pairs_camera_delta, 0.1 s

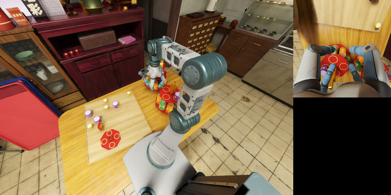R 47 -92 707, 0 63 78, 22 -76 61, 66, tips 0 -42 157, 42 0 157, 0 43 158, -42 0 158. Base. Camera 1545, 0 -63 -78

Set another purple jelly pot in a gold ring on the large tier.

position x=-53 y=+13 z=+20 rotation rx=+0.2 ry=+0.6 rz=+0.8 grip=-1 thumb thumb_x=+0 thumb_y=+0 thumb_z=+0 index index_x=+0 index_y=+0 index_z=+0 middle middle_x=+0 middle_y=+0 middle_z=+0 ring ring_x=+0 ring_y=+0 ring_z=+0 | base forward=+0 left=+0 turn_left=+0.0
